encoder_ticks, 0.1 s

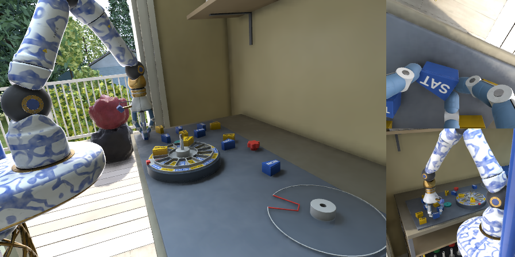R joints -11 23 4 122 -3 35 -47, 430 92 53, 0 0 -100, 45 89 0, 31, tips 0 -46 147, 10 7 146, -10 8 147. Torso joints 489. Base. Camera 44 -768 318, 57 77 -29, 78 -62 -10
1927,2305,2092,3437,2019,2448,1513,31,0,-46,147,10,7,146,-10,8,147,489,0,0,2048

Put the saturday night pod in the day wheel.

1947,2260,2040,3466,2058,2468,1630,17,0,-35,146,6,2,144,-7,0,144,489,0,0,2048
